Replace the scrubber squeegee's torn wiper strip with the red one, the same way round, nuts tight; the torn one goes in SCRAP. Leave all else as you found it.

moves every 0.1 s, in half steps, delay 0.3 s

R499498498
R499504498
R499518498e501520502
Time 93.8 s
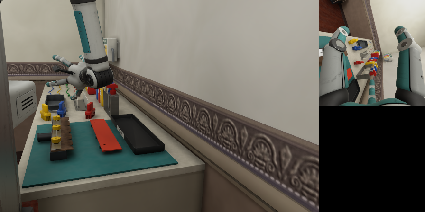C513 R409527501435510575570468564158t500410647i585472647m553573647r447573647l415472647e430425425

R499534498e500536500
R499542498e499544498
R499536498e499540496
R501524497e499528496
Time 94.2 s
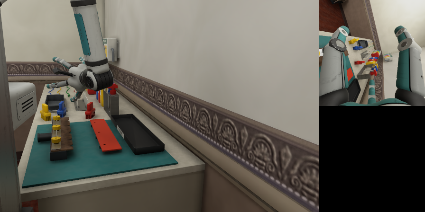C513 R409531501435510575570469564158t500410647i585472647m553573647r447573647l415472647e431429425

hold
hold
hold
R499500498
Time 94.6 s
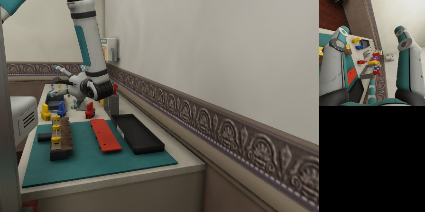C513 R409537501435510575570469564158t500410647i585472647m553573647r447573647l415472647e430435424

hold
R491502499493496505500t500503500i497501500m498498500r502498500l503501500
R472506500476486516500t500506500i494502500m496495500r504495500l506502500
R456512502461478526500t500509500i492503500m495493500r505493500l508503500
R451514500453476527500t500510500i491503500m494492500r506492500l509503500
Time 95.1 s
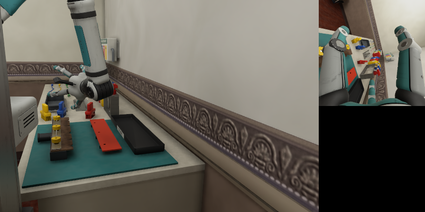C513 R409537501435510575570468564158t500410647i585472647m553573647r447573647l415472647e430435425

R452514499449478524500t500509500i490503500m494491500r506491500l510503500
R456514498448480520500t500507500i490503500m494491500r506491500l510503500
R457514495446482517500t500505500i490503500m494491500r506491500l510503500
R461514494442484512500t500505500i490503500m494491500r506491500l510503500
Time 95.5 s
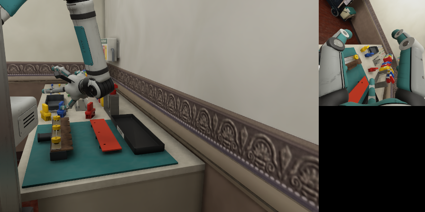C513 R400540502422517560562502579142t500421647i575476647m546564647r454564647l425476647e427436428

R464514495441486508500t500506500i490503500m494491500r506491500l510504500
R465514494439488504500t500507500i490504500m493491500r507491500l510504500
R470516495441490502500t500508500i489504500m493491500r507491500l511504500
R474516495441492497500t500509500i489504500m493491500r507491500l511503500
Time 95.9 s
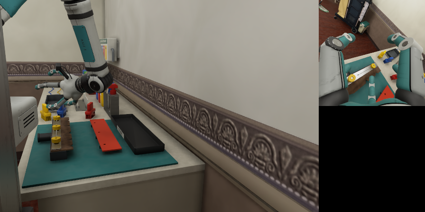C513 R392543501414527543551536578122t500428647i565479647m540555647r460555647l435479647e424436430

R477516496439496492500t500509500i489503500m493491500r507491500l511503500
R480516497439500487500t500509500i489503500m493491500r507491500l511503500
R482516498442504484500t500508500i489504500m493490500r507490500l511504500
R486516501444506479500t500509500i489504500m493490500r507490500l512504500
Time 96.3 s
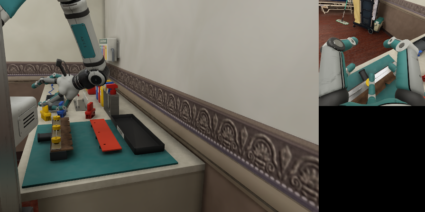C513 R384548499411542518545571555095t500439647i551484647m531543647r469543647l449484647e419437433

R491516504447508476500t500510500i488504500m493490500r507490500l512504500
R492516507449512473500t500511500i493502500m497495500r504495500l507502500
R495516510452516470500t500511499i494502499m496495499r504495499l506502499
R497516514455520468500t500512499i496501499l504501499
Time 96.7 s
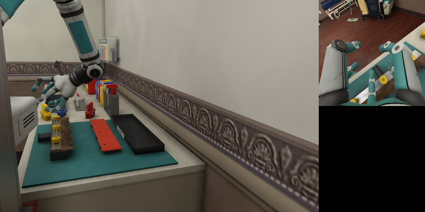C513 R381552499418558500556580521070t500449647i538488647m523532647r477532647l462488647e414438436

R498516518461522466500t500509500i499500500m499499500r501499500l501500500
R500516522465524464500t500506498i489504496m493491496r507490496l511504496
R501516525468526463500t500500501i499500500m500499500r500499500l501500500
R500516528472530462500t500502500
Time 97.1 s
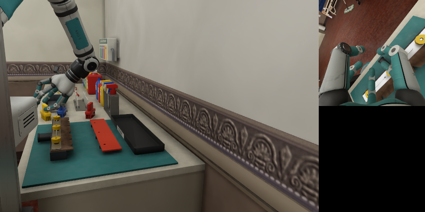C513 R380556502432572486573567486051t500463646i531490646m519526646r481526646l469490646e409440439

R500516532476532460500t500506499i494502498m496494498r504495498l506502498
R501514536482534460500t500501500i502500501m501502501r499502501l498500501
R500514539487536462500t500501500
R499516541492538462500t500499501
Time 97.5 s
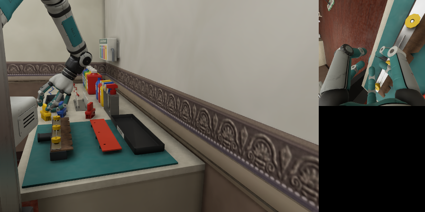C513 R381560507450584480582539458045t500467647i528491646m518524646r483524646l472491646e404443442

R496516545494538464500i502499501
R496514549499540466500
R492514550502542467500
R491512553507542469500
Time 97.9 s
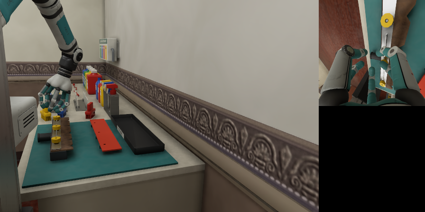C513 R381564515468593482577514437045t500469646i529491646m518524646r483524646l471491646e400445444

R489512554511542472500
R486508553514540475500
R485506544514534482500
R491502525510522487500
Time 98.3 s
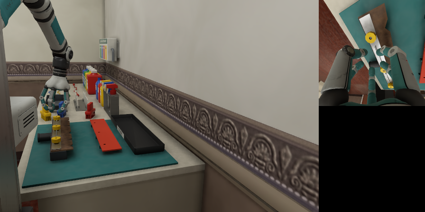C513 R380568528489599491553498415046t500469647i529491647m518525647r482525647l471491647e392451449

R497500510
R503498501502502499500
hold
hold
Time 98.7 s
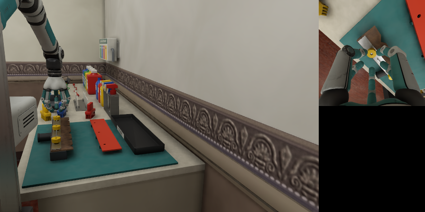C513 R377569536499600499535500406046t500469647i529491647m518525647r482525647l471491647e389453450

hold
hold
hold
R503496497
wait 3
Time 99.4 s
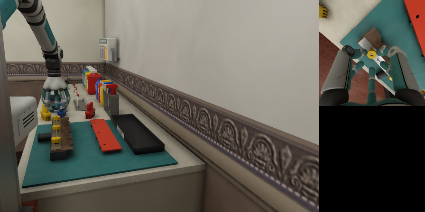C513 R378569537500600500534500406046t500469647i529491647m518525647r482525647l471491647e389453450

R500516496
R499532492
R496540491
R497538493
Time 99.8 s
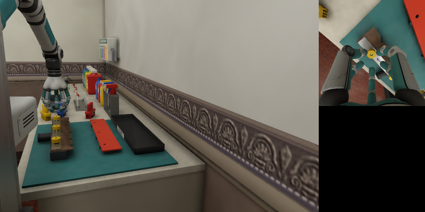C513 R378570536500600500534500406046t500469647i529491647m518525647r482525647l471491647e389454450

R500536496
R501532497
R501520497
hold
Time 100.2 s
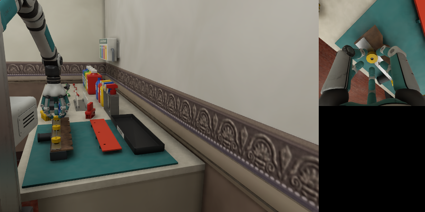C513 R377579535500600500534500406046t500469647i529491647m518525647r482525647l471491647e388457452

hold
Rt500502500i498501500m499499500r501499500l502500500
Rt500505500i495502500m497496500r503496500l505501500
hold
Rt500505500i495502500m497496500r503496500l505502500
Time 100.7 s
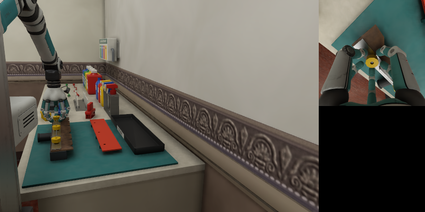C513 R377582535500600500534500406046t500469647i529491647m518525647r482525647l471491647e388459453

Rt500505500i494501500m497496500r500501500l505502500
Rt500505500i497501500m497496500l505502500
Rt500499500i499500499m497496500r500501499l505502500
Rm497496500l505502500
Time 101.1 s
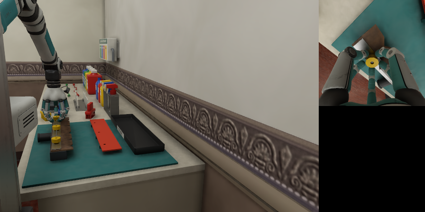C513 R377582535500600500534500406037t500475647i525492647m515521647r483522647l476492647e388459453

Rt500499499m497496500l505502500
Rm498497500l501500500
Rt500511495i486505493m492489492r508489494l514504492
Rt500521490i473509484m484479483r516478486l526509482
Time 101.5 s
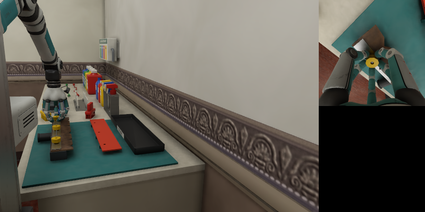C513 R377581535500600500534500406034t500474647i524492647m512517647r483523646l481494647e388459453

Rt500527484i465511475m479472473r520472478l534512472
Rt500524485i467510476m481471474r514480484l534510473
Ri467509477l533511474
Rt500523486
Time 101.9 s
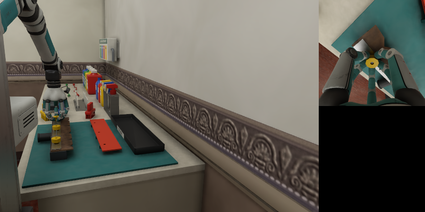C513 R377582535500600500534500406023t500478646i522494646m510516646r490514642l483494646e388459453

hold
R503496497500492500500
R503496497500456500500
R501496497500416500500i467508477m484470475r514482485l533512474
R501496497500396500500
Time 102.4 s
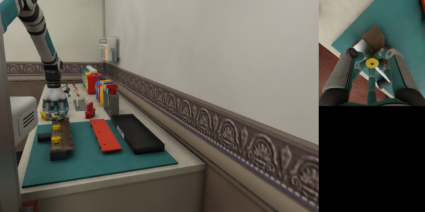C513 R377582535500600500534500406023t500478645i522494645m509516646r490514642l483494646e388459453

R501496497500392500500
R500496500500392500500i466507477m484469474l532513474
R500496500500390500500i465503477m487467474r518486486l531517474
R500496500501390502500i465500477m489466474r519487486l529520474
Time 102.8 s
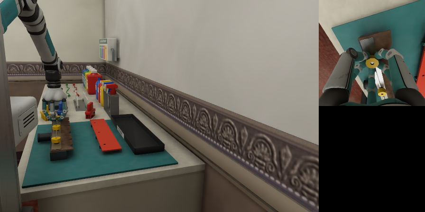C513 R377582535500600500581500442022t500479645i522496645m509517646r488513642l483493646e388459453

R500496500501390502500
R498496501501390502500t500521487i464500476m489466475r518484484l530519474
R498496501503390501500
R498496501502392499500i465501477l529518475
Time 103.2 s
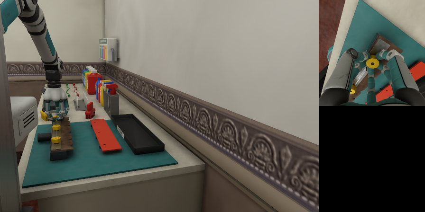C513 R378582535500600500599500517022t500480645i522497645m508518646r488513642l484493646e388459453

R496496500500390500500i464500476m489465474l525525475
R496498500501390502500
R496496500501390502500
R495496498501390502500
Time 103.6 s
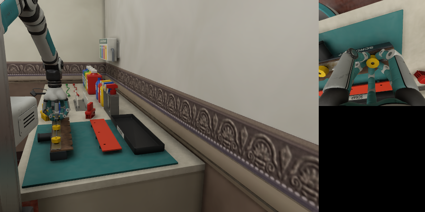C513 R378582536501600499557500582022t500480645i522497646m509518646r489514642l485492645e388459453

R495496498501390502500
R494496496500392500500
R496496495500392500500m487465473l527520475
R495496493500392500500
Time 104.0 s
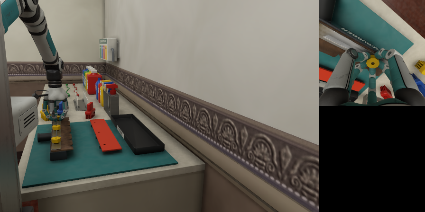C513 R378582536500600500480500598023t500480645i522494646m511517646r491515642l484495645e388459453

R497496493500392500500
R497496493499392498500
R499496492499390498500
R501496491500390500500
